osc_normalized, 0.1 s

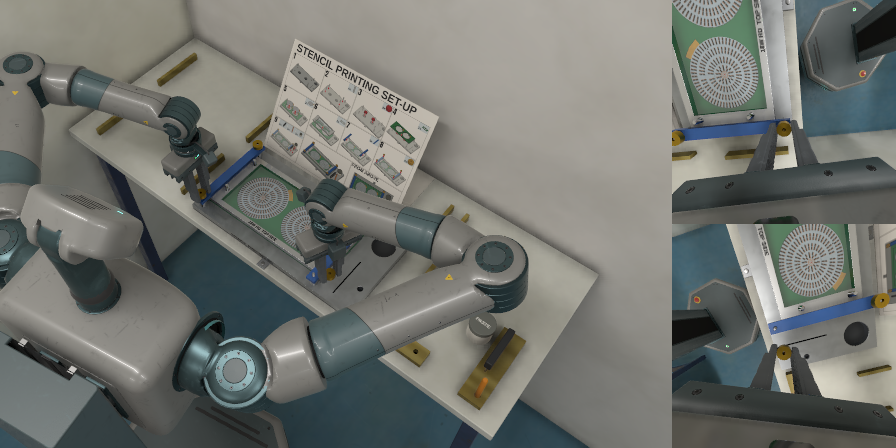R 430 -202 95, 0 0 -100, 82 -57 0, 25. L 497 186 69, 0 0 -100, -99 14 0, 26. Base. Camera -203 -545 1339, 50 26 -83, 46 -89 0

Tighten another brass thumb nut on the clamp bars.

[0.004, 0.040, -0.017, 0.001, 0.001, 0.061, 0.73, 0.000, 0.000, 0.000, 0.000, 0.000, 0.000, 0.73, 0.000, 0.000, 0.000]
